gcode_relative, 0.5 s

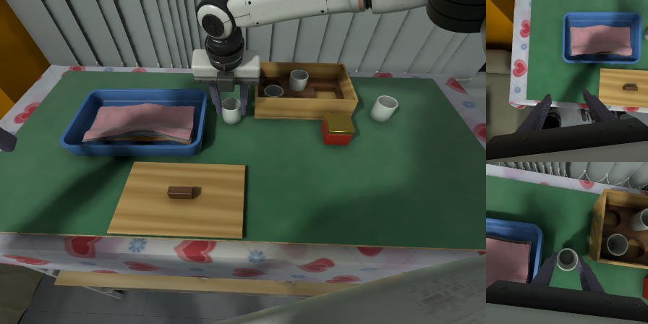R 606 -88 53, 26 -7 -96, -25 -97 0, 49. L 443 314 198, 19 -1 -98, -5 -100 0, 80. Base. Head -12 53. Camera 142 -16 456, 58 -13 -80, -22 -98 0

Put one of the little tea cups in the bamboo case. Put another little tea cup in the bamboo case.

T1 G91 G1 X0.0 Y0.0 Z7.9 A0.0 B0.0 C0.0 S41.7
